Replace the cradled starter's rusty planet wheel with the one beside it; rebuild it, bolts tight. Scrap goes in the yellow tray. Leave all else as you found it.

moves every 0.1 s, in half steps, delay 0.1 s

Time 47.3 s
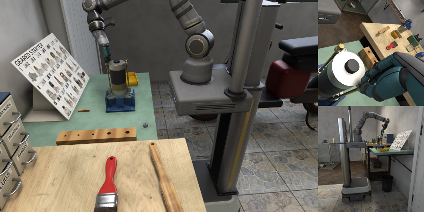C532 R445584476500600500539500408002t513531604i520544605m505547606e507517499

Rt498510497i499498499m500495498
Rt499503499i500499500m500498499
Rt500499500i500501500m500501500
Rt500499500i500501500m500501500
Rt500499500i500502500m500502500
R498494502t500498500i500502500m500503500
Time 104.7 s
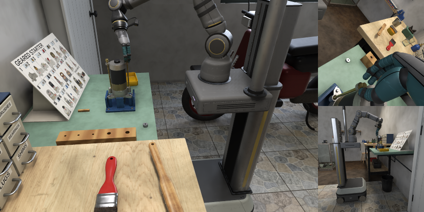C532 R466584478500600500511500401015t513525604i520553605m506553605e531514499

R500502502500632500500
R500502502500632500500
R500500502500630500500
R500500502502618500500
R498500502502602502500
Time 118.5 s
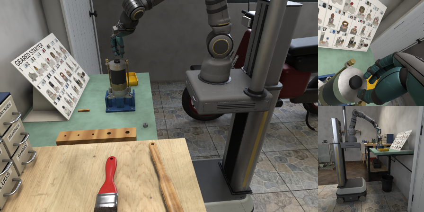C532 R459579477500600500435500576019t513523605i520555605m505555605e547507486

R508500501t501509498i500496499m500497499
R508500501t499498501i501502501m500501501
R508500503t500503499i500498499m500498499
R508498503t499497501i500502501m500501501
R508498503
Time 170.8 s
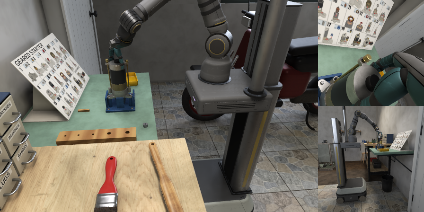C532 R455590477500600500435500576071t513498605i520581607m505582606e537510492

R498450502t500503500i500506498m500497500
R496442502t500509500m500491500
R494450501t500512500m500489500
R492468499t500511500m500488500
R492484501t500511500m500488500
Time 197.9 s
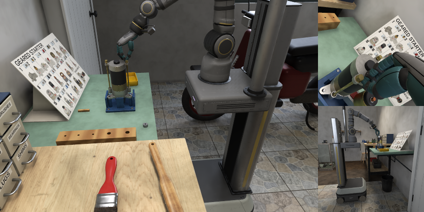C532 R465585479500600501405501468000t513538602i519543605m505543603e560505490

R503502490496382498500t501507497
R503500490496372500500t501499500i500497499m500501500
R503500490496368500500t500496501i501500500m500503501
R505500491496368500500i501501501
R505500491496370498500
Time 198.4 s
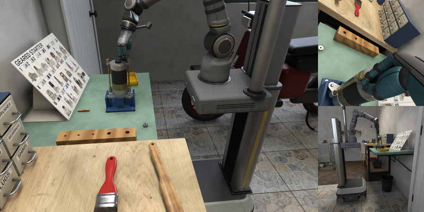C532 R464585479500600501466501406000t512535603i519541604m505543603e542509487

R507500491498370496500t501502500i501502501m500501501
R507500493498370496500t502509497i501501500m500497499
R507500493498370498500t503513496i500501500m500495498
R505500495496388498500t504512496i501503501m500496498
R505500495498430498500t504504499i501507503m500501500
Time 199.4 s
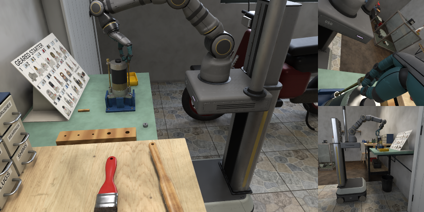C532 R464585479500600500583500445004t512528604i518537600m506551605e518524484

Ri503527507
R507502495500518498500i504529507
R507502493500562498500i504531506
R509502493500606498500i505533506
R509504493500632498500i505535506
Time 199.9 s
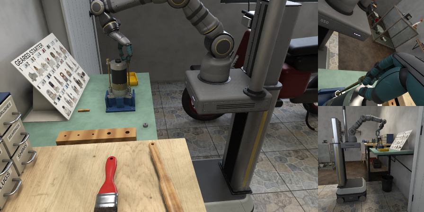C532 R464584479500600500576500435008t513527604i518541600m506553606e519522485

R509504491498640498500i505536505
R507506489498640498500i506537505
R505508489498640498500i506538504
R501510488498640498500i506534502
R493510489500636498500
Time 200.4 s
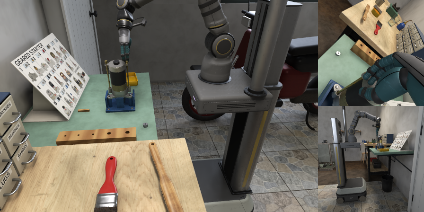C532 R466584479500600500480500402016t513526604i521557606m505553606e539510488

R492506487500624498500i502522499
R495506487500612500500i501518499
R491506491500602500500i500518499
R489504491498590500500i500519500
R487504488498580500500i502520500
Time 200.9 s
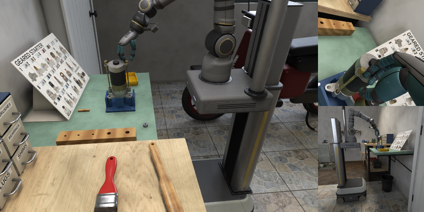C532 R467584479501600501409501458016t513526604i520556606m506553606e559505490

R490502487498576502500i503521501
R492502487500578500500i503521501
R491502489500582500500
R489502491500586502500i504521502
R487502490498598502500i505520502
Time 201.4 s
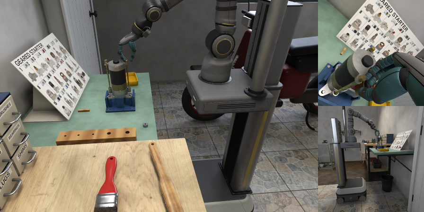C532 R467585479502600501402502519015t513526604i518555605m506553606e562505488

R485502490498616502500i506518502
R485502492500630502500
R486504496500638502500i506515501
R490506499500640502500i506512500
R494504501500642500500i505504500
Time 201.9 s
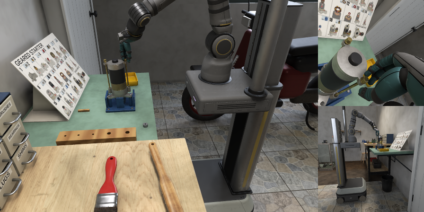C532 R466584478501600500454501589020t513526604i520564608m506553606e546507484

R500502500502642498500i500492500
R502500502502640498500i496485499
R500500500502638498500i495485498
R500500502500636498500i497489498
R498502502500606498500
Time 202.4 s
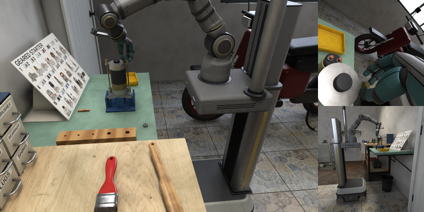C532 R465585478500600500559500581017t512526604i521558607m506553606e524519480

R500500502500560500500
hold
R500500500500504500500
hold
R500500502
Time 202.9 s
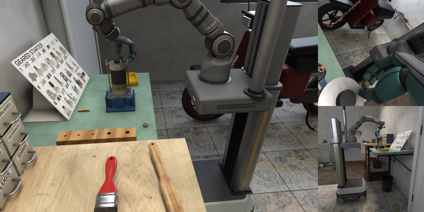C532 R465585478500600500590500544014t513526604i520553605m506553606e518524481

hold
Rt500499501i500499500m500499500
Rt500504501i500494500m500494500
Rt500504500
R500502500t500506500i499494500m500494500
Rt500507499i499494500m500500499
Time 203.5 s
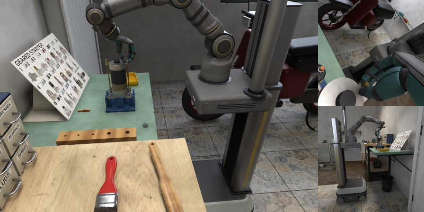C532 R465585478500600500590500545007t513529605i521548606m506549606e518524481

Ri500494500
Rt500505498i499497499m499495498
Rt501510496i498495497m499490497
Rt502516493i497493496m499488495
R500502500500470500500
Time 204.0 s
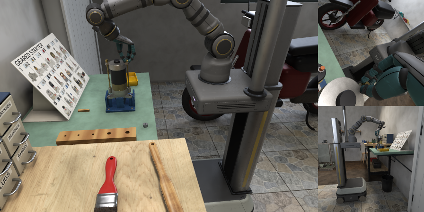C532 R465585478500600500590500545003t512531605i520545606m505548606e518524481

R498500500498422500500
R500500500500382500500
R500500502500366500500i499492497m500491496
R498500502500362500500t498512496i499492497m500493497
R498500502500362500500t497510496i499493497m500494498
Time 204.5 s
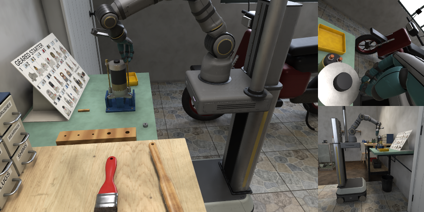C532 R465585478501600500538500592002t515532604i520546605m505547605e526517479

R498500502500362500500t498513495
R500500502498362500500t499515494i498494497m500493497
R500500502498362500500t500516494
R500500502498364500500
R498500502500376502500
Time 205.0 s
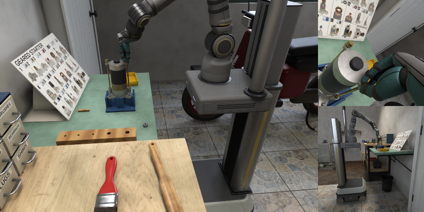C532 R465585478501600500435501576002t513531604i520544605m505547605e549507484

R498500502498394502500
R498500502498408500500
R498500502498418500500
R496500502498422500500
R496500503500426502500
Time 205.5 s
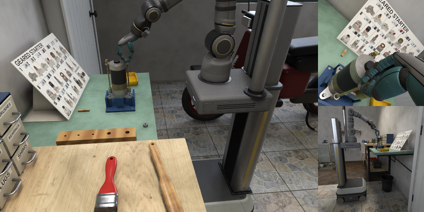C532 R466585478501600500400501507002t513531604i520545605m505547605e562505488

R496500503500426500500
R498502504500420500500
R496502502498408500500
R496500502498398502500
R494500501498386502500
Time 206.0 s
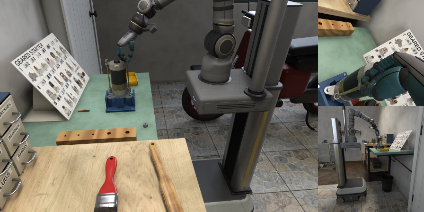C532 R466585478501600500416501446002t513531604i520545605m505547605e558505490

R496500502498374500500
R496500500498364500500
R496500500498360500500
R498502500500360500500
R498502500500360498500
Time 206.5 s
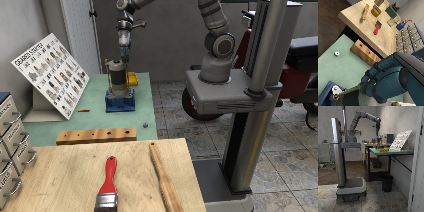C532 R465585478500600500501500400002t513532604i520545605m505547605e536511487

R498500498500360498500
R498500500500366498500t499513495i498495498m500494497
R498500500500406498500t500505498i499498499m500498499
R498500500500452498500t500499500i500501500m500501500
R500500500t500498500m500501500
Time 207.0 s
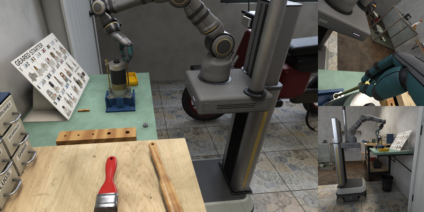C532 R465585478500600499582500442003t513532604i520546605m505547605e519522485

Rt500498500i500501500m500502500
Rt500497500i500501500m500502500
Rt500496500i500503500m500504500
Ri500503499m500504500
Rt500498500m500502500
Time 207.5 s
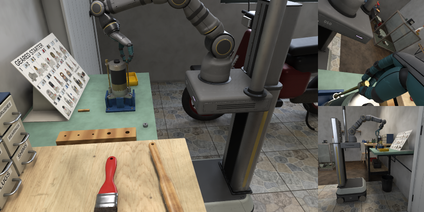C532 R465585478500600499583499445010t513527604i521549605m505551605e518523484

Rm500501500
R500500502500506500500i500501500
R500500502500544500500i500501501e514486500
R500500502500590500500
R500500500500624500500
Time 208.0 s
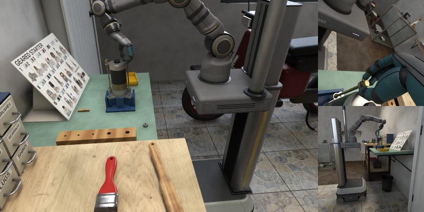C532 R465585478500600500574500433013t513526604i521552605m505552605e518523484

R502498502500636498500
R500498502500638498500
R500498502500636500500
R500500500502636500500
R498500502502636500500
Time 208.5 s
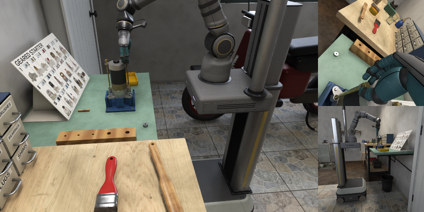C532 R466585477501600500477500403014t513526604i521552605m506554606e536511487

R495500505500628500500m499498499
R495502505500614500500
R498500502502602500500
R498500500502590500500
R496498500500582502500m500501501
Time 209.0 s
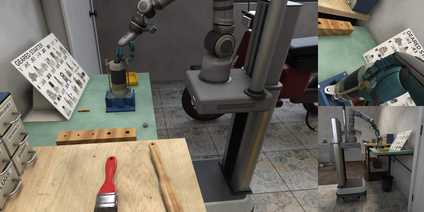C532 R466585478502600500408502461013t513526604i521552605m505552605e558505490

R496498500500576502500i499501500
R496500500500576500500
R496500500500580500500
R496500502500584500500i500501500
R496500503502590502500
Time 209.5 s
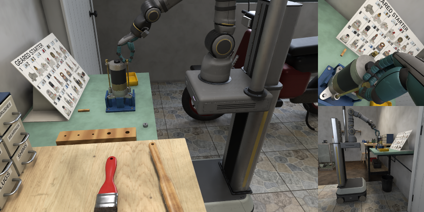C532 R466585477502600500402502521014t513526604i520552605m505553605e562505488

R498500504502608500500
R498500502502624500500
R496500502500636502500
R498500502502638502500
R500500502502640500500
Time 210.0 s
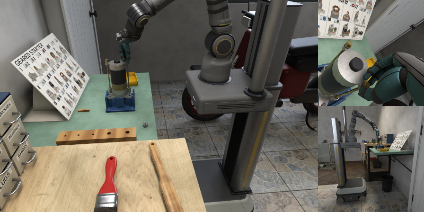C532 R465585478500600499457501590014t513526604i520553605m505553606e548507484

R500500502502638498500
R500502502500638498500
R500502502500638498500
R500500502500638498500
R500498502502624498500
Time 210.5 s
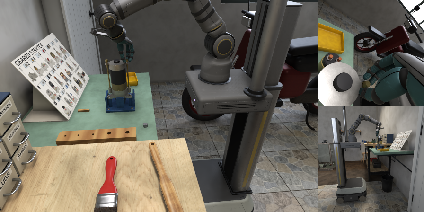C532 R465585478500600499560500580014t511526604i520553605m505553606e525518479

R498500504502580500500
hold
hold
hold
Rm500498500
R500500502t501504500i500496500m500494499
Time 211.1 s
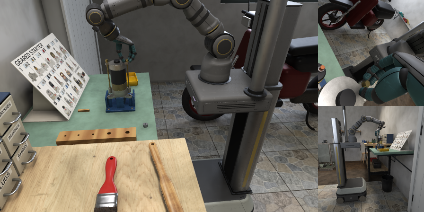C532 R465585478500600500590500544014t512527604i520553605m505553606e518524480

hold
Ri500495500m500495500
Rt500504500i500495500m500501500
Ri500495500m500501500
Rt499500500i500499500m500498499
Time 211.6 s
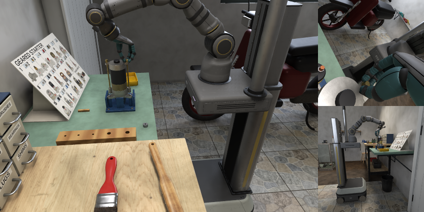C532 R465585478500600500589500545006t513530604i520548606m505549606e518524480

Rt501505498i499498499m500494498
Rt502511495i499495497m500491496
Rt502512496
Rt501510497m499493497
R498500502498466500500m499494498
R498500502498418500500
R500500502500380500500t500511496
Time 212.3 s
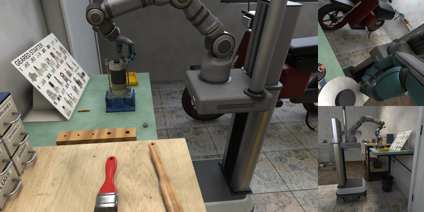C532 R465585478500600500587500549002t513531604i520546604m505547605e518523480

R500500502500364500500t500512496m500494498
R498500502500362500500t500513495i498495499
R498500502500362500500t501514494i498494498m500493497
R498500502500364502500
R500500502498362500500
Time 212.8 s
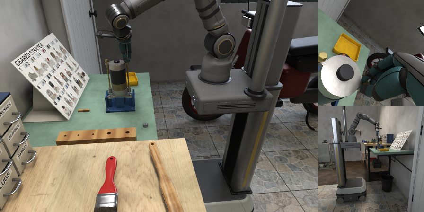C532 R465585478501600500504500600002t514531604i520546605m505546605e535512480

R500500502498362500500m500494498
R500500500500364500500
R498500500500378502500
R498500502498396500500
R498502502498410500500t499515495
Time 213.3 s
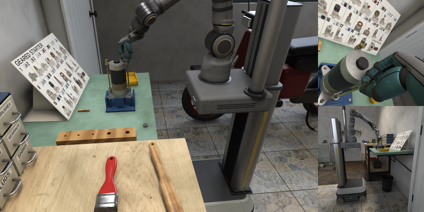C532 R466585478501600500415501552002t514531604i520546605m505546605e558505486

R498502502498416500500
R498500502500420502500
R496502502500424500500
R496502502500426500500
R496502502500420498500
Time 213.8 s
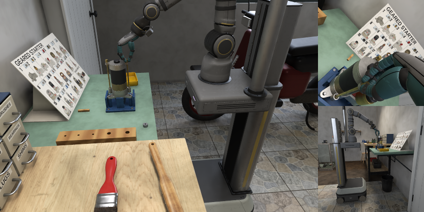C532 R466585478501600500401501488002t514531604i520546605m505546605e562505490

R496502502498408500500
R496502500498398500500
R496502500498384500500
R496502500498372500500
R496502500498364500500
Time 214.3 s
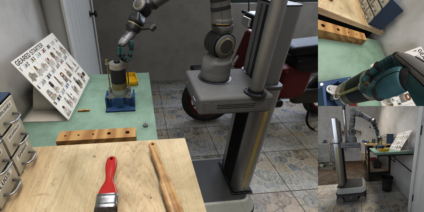C532 R466585478501600501434501424002t514532604i520546605m505546605e551506488

R496502500496360500500
R498502498498360498500
R498502498498360498500t498514494m500495498
R498502498500362498500
R498502500500370498500t498511496i499495498m500496498
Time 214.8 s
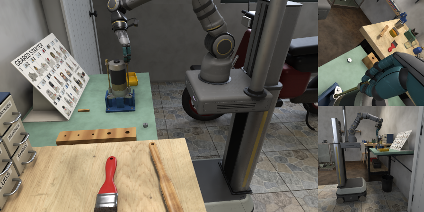C532 R465584478499600500536500407002t514532604i520546605m505546605e527516485

R498502500500410496500t500504499i500498499m500499499
R498502500500454496500t500499500i500501500m500501500
Rt500498500m500501500
Rt500498500i499502500m500502500
R500500500t500497500i499502500m500503500
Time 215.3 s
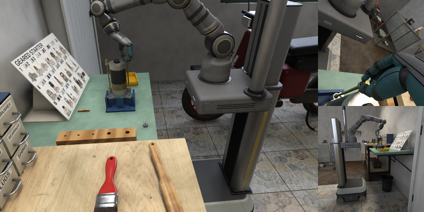C532 R465585478500600500583499445004t514530604i520548605m505547605e518523484

Rt500496500i500503500m500505500
Rt500497500i500503500
hold
Ri500501500
R500500500500508500500t499500500
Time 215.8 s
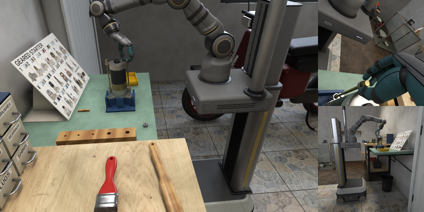C532 R465585478501600500583499445013t514526604i520552605m505552605e517524484

R500500500500548500500m501501500
R500500502500594500500
R502500502500626500500
R502498502500636500500e582444508
R500498500500638500500t500499500
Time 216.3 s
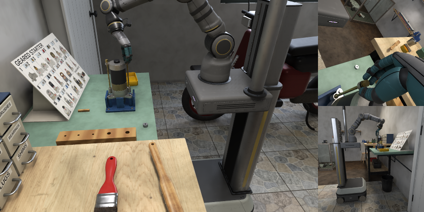C532 R465585478501600500539500408013t512527604i520552605m506553605e523518486

R500498500500638500500
R500498502500638500500
R502500502500636500500
R500500502500624500500
R500500502502612500500
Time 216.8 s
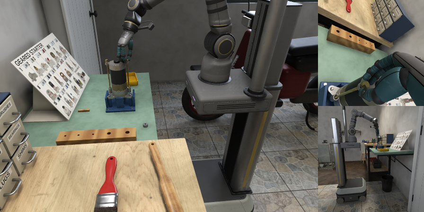C532 R465585478501600500437500422014t512526604i520552605m506553605e547507488

R498500502502602500500
R498500502502590500500m500500501
R496498500500582502500
R496498500500576502500i500501500
R496500500500576500500
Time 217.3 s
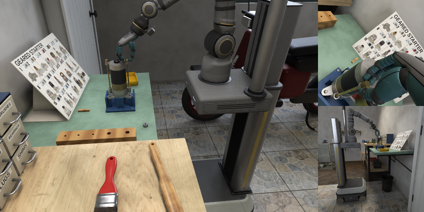C532 R466585478501600500401501486014t512526604i520552605m506552605e561505490

R498500500500580500500
R496500502500584500500
R496500503500592502500m499500500
R496500503500610500500
R498500504502626500500
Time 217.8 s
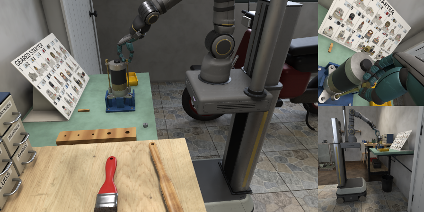C532 R465585478501600499413501549014t512526604i520552605m505553606e559505487

R498500502502636500500
R498500500502638500500
R500500500502640500500
R500502502502638500500
R500502502502638498500
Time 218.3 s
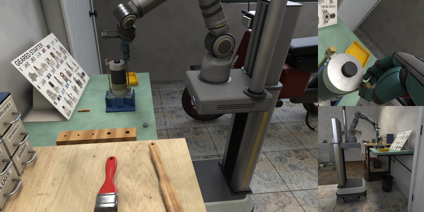C532 R465585478500600499502501600014t512526604i520552605m505553606e538511482

R500500502500638498500
R500500502500638498500
R500498502502620500500
R498500504502574500500t503500501m501500500
R498500504500532500500t504499501
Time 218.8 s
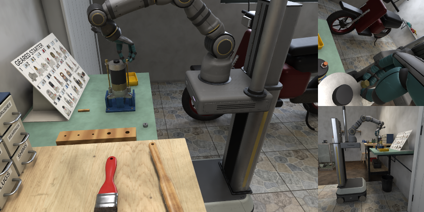C532 R465585478500600500586500550013t511526604i520552605m505553606e519523479

hold
hold
hold
Rt501504500i500497500m500495499
Rt500505500i500496500m500494500
hold
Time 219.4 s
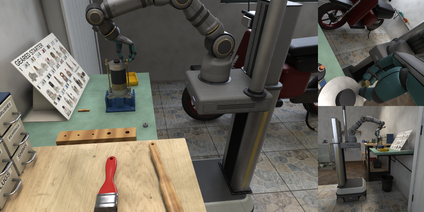C532 R465585478500600500590500544011t513527605i520551605m506551605e518524480

Rt500505500i500496500m500501500
Ri500496500m500501499
Rt500502499i499500500m500497499
Rt501506498i499498499m499493498
R500502502t501511496i499496498m499491497
R500502502500482500500t502514495i499494498
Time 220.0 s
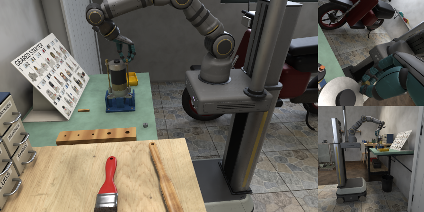C532 R465585478500600500590500544006t513530605i520548605m506549606e518524480

R500500502500440500500t501513495
R498500502500398500500t501513495m500493497
R498500502500374500500
R498500502500368500500t500512496i499496498m500494498e575446513
R498500502498368500500t500513495i499495498
